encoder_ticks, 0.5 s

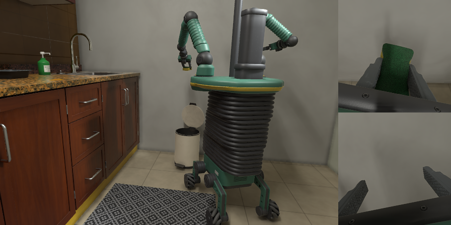R joints 127 -17 11 147 74 106 27, 239 -409 1136, 99 -8 -7, -5 -95 32, 110. L joints 31 22 30 110 63 22 85, 629 120 967, 63 -43 -64, -56 -83 0, 48. Torso joints 524. Base. Camera -1279 756 992, 95 -23 -22, -24 -97 1
3493,1860,2168,3720,2893,3255,2355,110,2402,2297,2391,3296,2765,2299,3018,48,524,0,0,2048

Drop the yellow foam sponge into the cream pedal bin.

3494,1859,2168,3721,2893,3255,2355,110,2529,2467,2563,3333,2981,2149,2670,46,524,0,0,2048
